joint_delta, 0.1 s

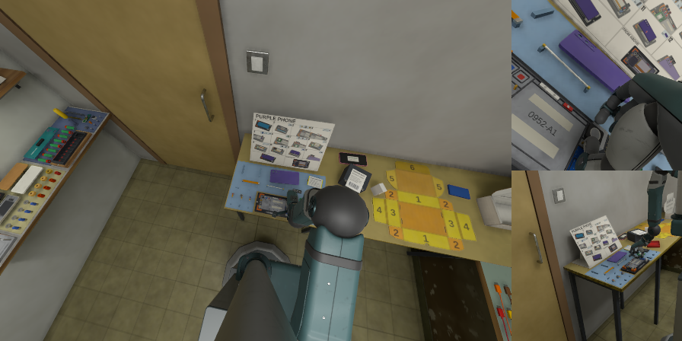R joints -88 63 116 -36 0, 57 473 21, 0 0 -100, 3 100 0, 11, tips 17 28 106, 18 65 109, 6 44 67. Torso joints 802. Base. Head 100 66. Camera -71 232 908, -7 40 -91, 98 18 0

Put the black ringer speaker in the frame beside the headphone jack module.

R501497502501499503t500498501i500500500m500500500 B500500500 E499500
